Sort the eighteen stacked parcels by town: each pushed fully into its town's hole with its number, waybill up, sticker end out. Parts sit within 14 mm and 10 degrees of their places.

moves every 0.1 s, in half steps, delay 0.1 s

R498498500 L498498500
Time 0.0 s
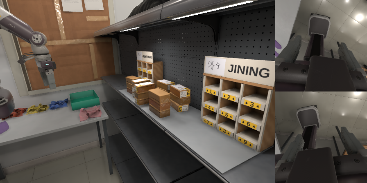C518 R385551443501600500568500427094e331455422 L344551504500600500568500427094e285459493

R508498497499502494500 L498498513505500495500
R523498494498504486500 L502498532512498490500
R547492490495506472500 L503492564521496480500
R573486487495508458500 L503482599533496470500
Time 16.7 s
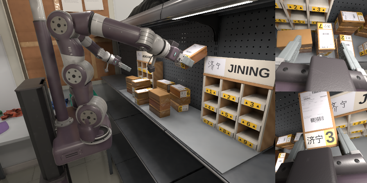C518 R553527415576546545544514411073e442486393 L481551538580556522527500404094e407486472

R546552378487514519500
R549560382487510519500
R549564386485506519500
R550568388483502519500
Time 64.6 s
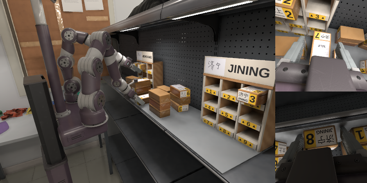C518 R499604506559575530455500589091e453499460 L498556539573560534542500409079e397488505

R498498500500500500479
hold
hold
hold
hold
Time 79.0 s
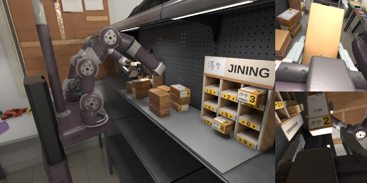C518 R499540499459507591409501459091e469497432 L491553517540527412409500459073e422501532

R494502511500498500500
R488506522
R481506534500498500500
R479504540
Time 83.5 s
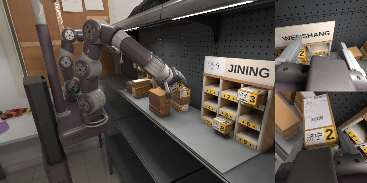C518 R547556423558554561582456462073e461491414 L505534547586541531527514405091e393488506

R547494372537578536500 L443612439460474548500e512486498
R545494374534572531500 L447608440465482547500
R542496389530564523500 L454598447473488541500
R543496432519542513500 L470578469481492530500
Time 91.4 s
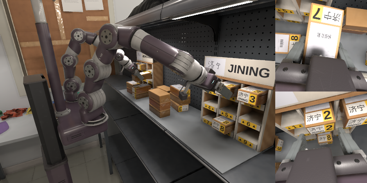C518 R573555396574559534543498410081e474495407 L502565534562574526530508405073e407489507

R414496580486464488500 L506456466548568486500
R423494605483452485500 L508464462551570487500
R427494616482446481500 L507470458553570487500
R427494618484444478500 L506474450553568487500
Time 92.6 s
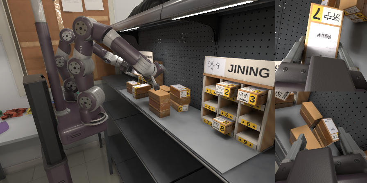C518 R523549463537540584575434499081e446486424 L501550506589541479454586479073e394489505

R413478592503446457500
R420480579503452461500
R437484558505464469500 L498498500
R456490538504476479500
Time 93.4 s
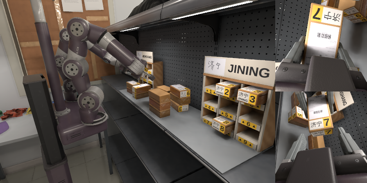C518 R503545483513529595545413521081e441487425 L502550506588541478454586478073e394489505

hold
hold
R500502500 L500500500
hold
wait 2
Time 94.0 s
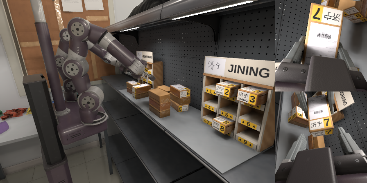C518 R504545483513529595545413521081e441487425 L502551506588541478454586478073e394489505

hold
R500502512500500500510e496510501 Le494512499
R502506526e504508501
R505508538e517498503 Le498506500
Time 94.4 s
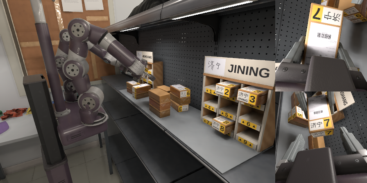C518 R504546485513529595546413521091e442488426 L502551506588541478454586478073e393490505

R505510542e527492505 Le500502500
R505514542
R505514540
R501510530
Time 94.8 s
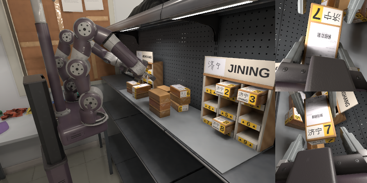C518 R506549494513529595545413521091e447488427 L502551506588541478454586478073e393490505

R499506520
R499502508
hold
hold
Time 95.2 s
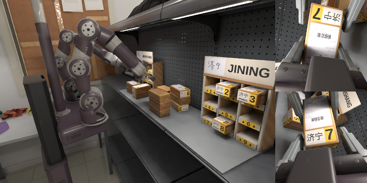C518 R506550497513529595545413521091e448488428 L502551506588541478454586478073e393490505

hold
R498500500500500500479
hold
hold
hold
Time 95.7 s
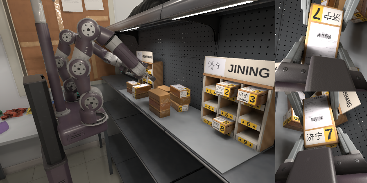C518 R506550497513529595545413521073e448488428 L502551506588542478454586479073e393490505

R498498500500500500497
hold
hold
L500498500500500500518
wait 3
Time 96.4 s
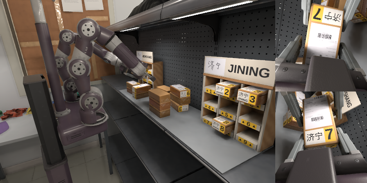C518 R506550497513529595546413521073e448488428 L502551506588542478454586479091e393490505

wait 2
R498498500 L479490506
R500500500 L457480511
R512502486501510506500 L442472514
R529506467500522514500 L438468515498500500500
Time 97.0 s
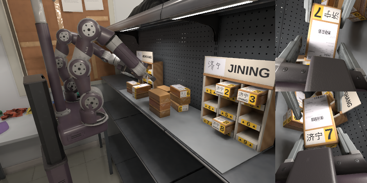C518 R507550496515529594548414519073e448488428 L494547509588541479454586479091e386488503

R552512438502534522500 L445460510491494495500
R572518414505546528500 L463458498478488490500
R583520394507556531500 L496472456449490489500
R586522386510560533500 L525490410423494489500e525496518
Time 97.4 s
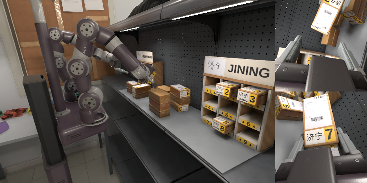C518 R521553479538531587566425498073e450488426 L487539506592532477461583459091e378487500

R583522380512558532500 L520508383415494492500e536498522
R578524375513558530500 L501522378416494498500e537504516
R567526373517558528500 L487540389424488507500e546506506
R561530370521556527500 L483558412427480515500
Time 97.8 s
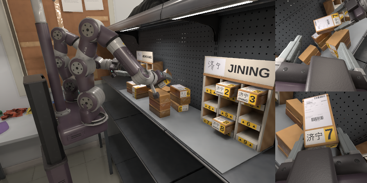C518 R538559453563535569573444461073e455489422 L489544482595514470467544416091e386487503

R548550378522552533500 L481586471441466524500
R536574390523548541500 L483604533456454530500
R523600409527544548500 L484604582468448528500
R516616426527540550500 L489590612480448524500
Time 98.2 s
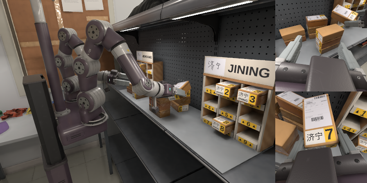C518 R546574428573544552566475429073e467493414 L486564485597524495493507400091e398489499

R521606423524542543500 L492576629487446519500
R532584417516544532500 L493566635490444514500
R533556433506536521500 L492558631492444512500
R528530461500522512500 L493550621493450509500e547520512
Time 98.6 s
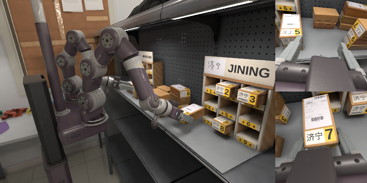C518 R553593413573556538545500411073e479501406 L485579512589536529532499405091e410493499

R515512483497510505500e517506495 L494538596495462509500e531522513
L497528565499474506500e524516510
L499512531501488504500e517508503
L500504510500496502500e506502501
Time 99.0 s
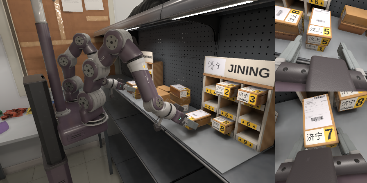C518 R555595410574559533541500409073e481501406 L484586527579541545550500413091e416497502

hold
hold
hold
hold
R498496502 L496498501
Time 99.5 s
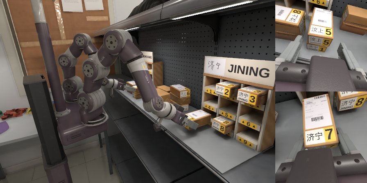C518 R555595410574559533542500409073e481501406 L485586527579541546550500413091e416497502

hold
hold
R496496501
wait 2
R507496503
R519494507498500498500
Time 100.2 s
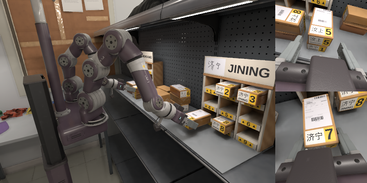C518 R555595410574559533542500409073e481501406 L484586527579541546550500413091e416497502

R526496512
R529498515
R538496520
R545498525
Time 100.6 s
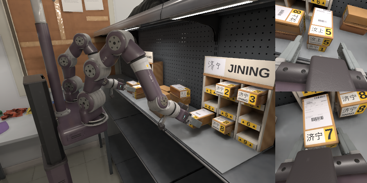C518 R562594413574559533542499409073e484503408 L484586527579541546550500413091e416497502

R551496526
R551498526
R545500525
R536500520
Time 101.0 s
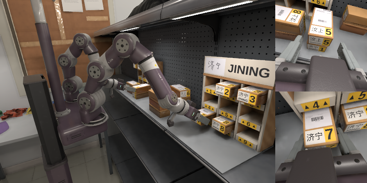C518 R573595419574559533542499409073e490506411 L484586527579541546550500413091e416497502

R525500514
R516498507
R507496503
hold
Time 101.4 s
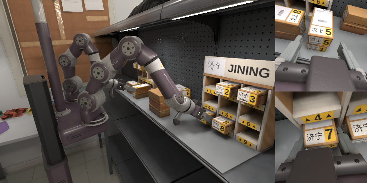C518 R579595421574559533542499409073e493508412 L485586527579541546550500413091e416497502

hold
hold
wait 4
R496498499500500500510
R496498501500500500505
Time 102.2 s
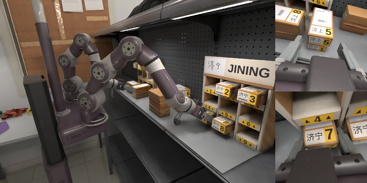C518 R579595421574559533542499409083e493508412 L484586527579541546550500413091e416497502

R496496501
hold
hold
hold
L506502509
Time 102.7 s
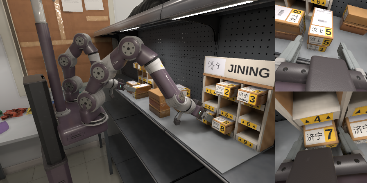C518 R579595421574559533541499409078e493508412 L484586527579541546550500413091e416497502

L517508517500498500500
L526514522
L530516521
L530516521
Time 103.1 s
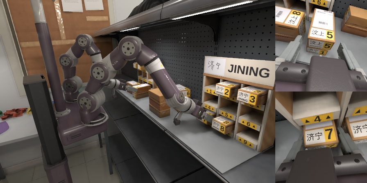C518 R579595421574559533541499409078e493508412 L489588530579541546551500414091e421500504

L528514520
R496498501 L521510515
L512506510
L503502506
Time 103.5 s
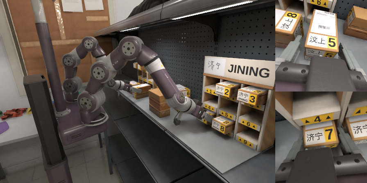C518 R579595421574559533542499409078e493508412 L495591534578541546551500414091e426503506

hold
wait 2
L498498500
L498498500500500500479
hold
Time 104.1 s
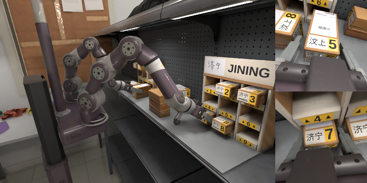C518 R579595421574559533542499409078e493508412 L496592534579541546551500414091e426503506

hold
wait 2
L496498501500500498496
hold
hold
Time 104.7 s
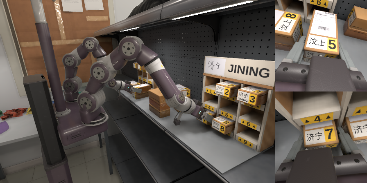C518 R579595421574559533542499409078e493508412 L496592534579541546551500414073e427503506

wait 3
L496498499
hold
L496498501
hold
hold
R477496494 L498476500
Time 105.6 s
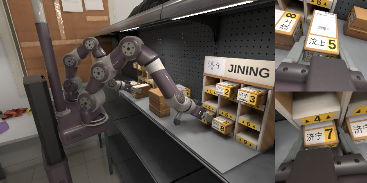C518 R579595421574559533542499409078e493508412 L496592534579541546551499414073e426503506

R455496486 L498450502500500498500
R439494476500502500500 L494424513499502492500
R431490475 L489414532498504486500
R430466506494496499500 L475438565496506490500
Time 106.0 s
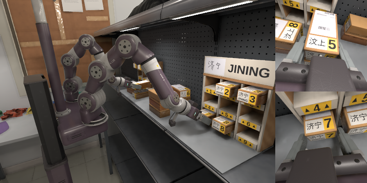C518 R570595417574559532541499409078e487504410 L496580536581538545550497413073e415495507

R434438542487490494500 L460470594498506498500
R447416568480484487500 L441492606499506506500
R459406580473478482500 L436504598502508510500
R469400578464476480500 L466504573506506509500
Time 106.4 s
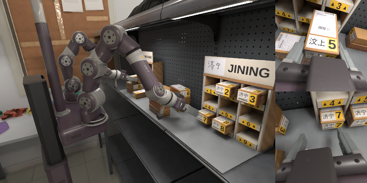C518 R557581426576557532547485413078e469492419 L486574555583540539545495411073e405493515

R474400573458472479500 L502500546507504505500
R472416582448462481500 L512498520
R464436596438454482500 L505498505502502500500
R452458610436446483500
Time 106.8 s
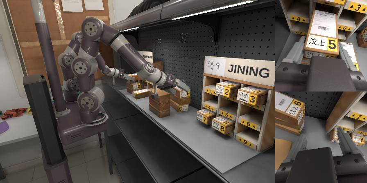C518 R551562444577557530561450438078e449487426 L485575564583541538542500409073e406494519

R445476617440440484500 L498496498
R440486620446440483500
R433492619455442484500
R426500614463446486500
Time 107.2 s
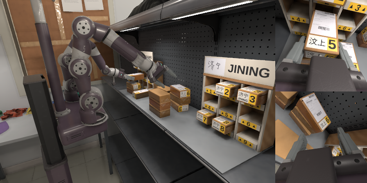C518 R539557469571561535567426492078e442486426 L485575564583541538542500409073e406494518

R420510609466446490500
R413532594466450494500
R408558579463452498500
R409578558457454499500
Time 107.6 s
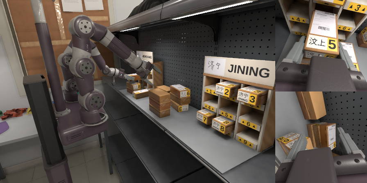C518 R521562490561567542557426536078e443485428 L485575564583541538542500409073e406494518

R410592542453454498500
R412602530449452497500
R415600525446448493500
R420590532445444485500
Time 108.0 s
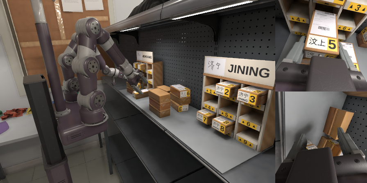C518 R502582499550580534536445576078e449487440 L485575564583541538542500409073e406494518

R424576544445438477500
R438544566451436466500
R452512587458436457500
R465484600472442454500
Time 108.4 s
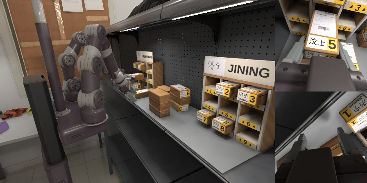C518 R488595511555580525488478597078e447494460 L485575564583541538542500409073e406494518

R472468598483450458500
R486480573491466471500
R502498544495482483500
R505502519497492492500
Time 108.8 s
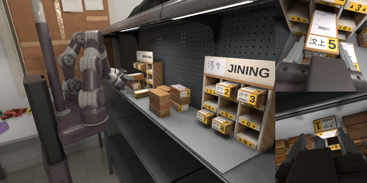C518 R483592529565568533456499590078e443498469 L485575565583541538542500409073e406494518

hold
hold
R498498498
hold
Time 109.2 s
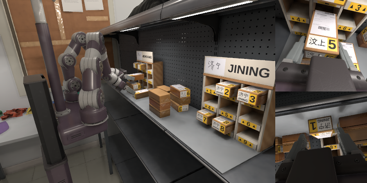C518 R484592530566567534454501589078e443499469 L485575565583541538541500409073e406494518

hold
R501498496 L501498496
R501500496 L503498493
R501500496
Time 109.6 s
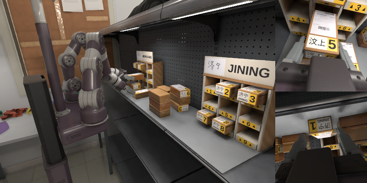C518 R484593530566567534454501589078e443499469 L485575564583541538542500409073e406494518

hold
hold
L507496503
L517494507500498500500
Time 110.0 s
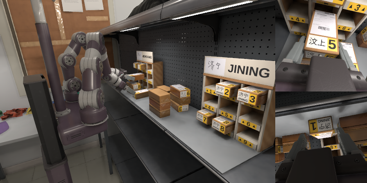C518 R484593530566567534454501589078e443499469 L486575564583541538541500409073e407494519

L526496512
L533498513
L539498516
L546496518
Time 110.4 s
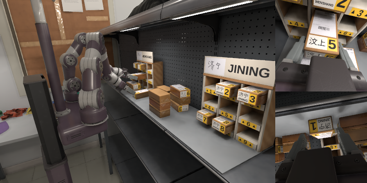C518 R484593530566567534454501589078e443499469 L493575568583542538542500409073e411496521

L552496521
L552496521
L546500518
L537502514
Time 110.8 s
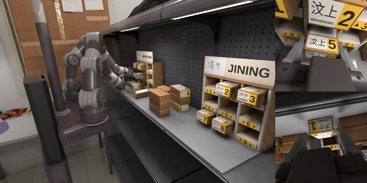C518 R484593530566567534454501589078e443499469 L505575573582542538542500409073e418499525

L526500510502500498500
L517498505
L506498501
hold
